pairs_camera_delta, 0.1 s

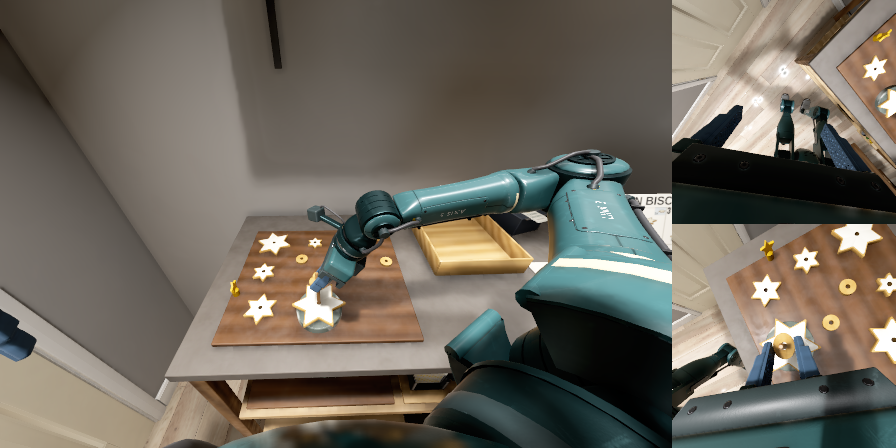R -36 118 479, -49 63 60, 23 -57 79, 29. L -358 135 190, 0 80 59, 84 -32 43, 110. Base. Head -32 36. Camera 512, 0 -81 -59

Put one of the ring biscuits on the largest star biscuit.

R: position x=+0 y=+29 z=+21 rotation rx=+0.1 ry=+0.0 rz=+0.1 grip=-1 | L: position x=+0 y=+0 z=+0 | base forward=+0 left=+0 turn_left=+0.0 | head pan=+0.1 tilt=+0.0
